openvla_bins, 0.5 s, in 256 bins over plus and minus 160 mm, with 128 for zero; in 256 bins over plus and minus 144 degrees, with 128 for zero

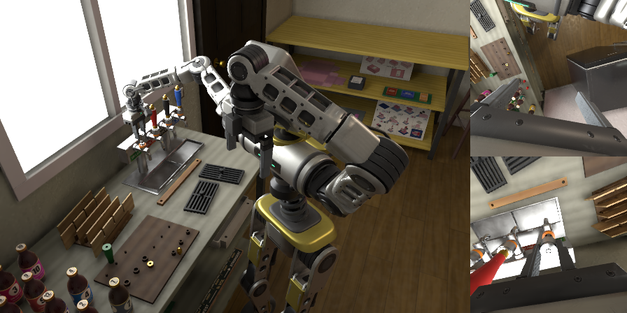R -398 -95 1594, 1 81 59, -46 53 -71, 30. L 26 2 809, 1 81 59, 57 48 -67, 110. Base. Camera 1124, -1 -81 -59

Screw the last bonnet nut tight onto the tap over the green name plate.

128 136 134 128 128 128 0 128 128 128 128 128 128 255 128 128 128
